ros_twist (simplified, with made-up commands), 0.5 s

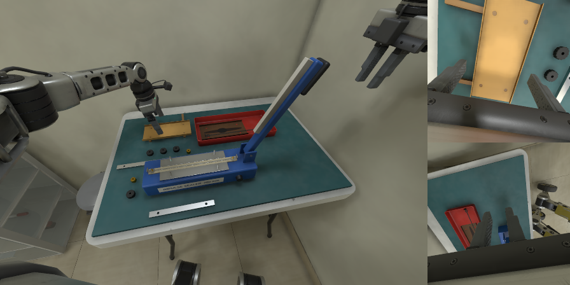R 532 -284 324, 0 0 -100, -94 -34 0, 24. L 589 312 70, 6 -14 -99, -94 -34 -1, 104. Base. Head 9 47. Camera 119 13 495, 67 11 -73, 16 -99 0

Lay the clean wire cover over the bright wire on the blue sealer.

right_twist: {linear: {x: -0.001, y: -0.001, z: 0.001}, angular: {x: 0.01, y: 0.01, z: 0.00}}
right_gripper: {position: 0.024}
left_twist: {linear: {x: -0.003, y: 0.000, z: -0.052}, angular: {x: 0.00, y: 0.00, z: 0.00}}
left_gripper: {position: 0.104}
cmd_vel: {linear: {x: 0.000, y: 0.000}, angular: {z: 0.000}}
head: {pan: 0.00, tilt: 0.00}
